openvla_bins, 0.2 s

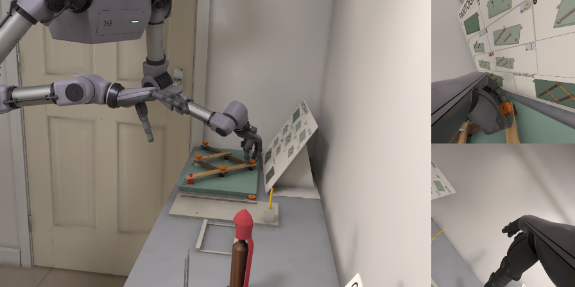R -122 -51 1234, 61 79 -2, 79 -61 -6, 96, tips 15 -12 123, 26 105 124, 5 106 125, -16 106 122, -40 102 103. L 138 61 1853, -6 95 30, -64 19 -74, 28, tips 15 -25 124, 22 -69 125, 5 -68 125, -11 -40 66, -27 -37 59. Base. Camera 690, 6 -95 -31

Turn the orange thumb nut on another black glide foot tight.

128 128 128 128 128 128 255 128 128 128 128 128 128 128 128 128 128 128 128 128 128 128 129 128 128 134 52 103 75 128 128 128 128 128 128 128 128 128 128 128 128 128 128 128 128 128 128
